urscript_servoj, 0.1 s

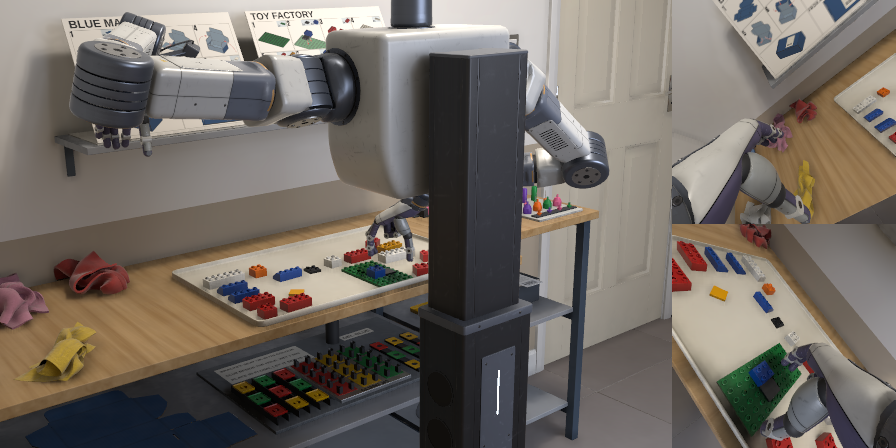R joints -8 54 -29 126 21 -52 29, 387 -229 64, 2 -2 -100, 92 39 1, 82, tips 15 -2 124, 23 95 125, 6 95 125, -10 40 63, -22 40 56. L joints 67 106 -51 137 85 -66 37, 379 380 397, 0 0 -100, -100 0 0, 96, tips 15 12 123, 21 -106 124, 4 -106 125, -13 -107 122, -28 -104 102. Torso joints 785. Base. Camera -1052 956 658, 78 -56 -27, -59 -81 -3
servoj([-0.1394, 0.9433, -0.5081, 2.1921, 0.3678, -0.9039, 0.4986]) # right
rq_move(37) # right
set_thumb([0.015, -0.002, 0.124]) # right
set_index([0.023, 0.095, 0.125]) # right
set_middle([0.006, 0.095, 0.125]) # right
set_ring([-0.010, 0.040, 0.063]) # right
set_little([-0.022, 0.040, 0.056]) # right
servoj([1.1660, 1.8562, -0.8880, 2.3893, 1.4878, -1.1536, 0.6487]) # left
rq_move(0) # left
set_thumb([0.015, 0.012, 0.123]) # left
set_index([0.021, -0.106, 0.124]) # left
set_middle([0.004, -0.106, 0.125]) # left
set_ring([-0.013, -0.107, 0.122]) # left
set_little([-0.028, -0.104, 0.102]) # left
set_torso([0.785])
set_base([0.000, 0.000, 0.0000])

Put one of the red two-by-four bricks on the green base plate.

servoj([-0.0573, 1.1853, -0.6144, 2.1300, 0.7454, -0.6294, 0.1629]) # right
rq_move(33) # right
set_thumb([0.015, -0.003, 0.124]) # right
set_index([0.024, 0.096, 0.125]) # right
set_middle([0.006, 0.096, 0.125]) # right
set_ring([-0.010, 0.040, 0.065]) # right
set_little([-0.022, 0.040, 0.057]) # right
servoj([1.1655, 1.8574, -0.8897, 2.3880, 1.4877, -1.1517, 0.6466]) # left
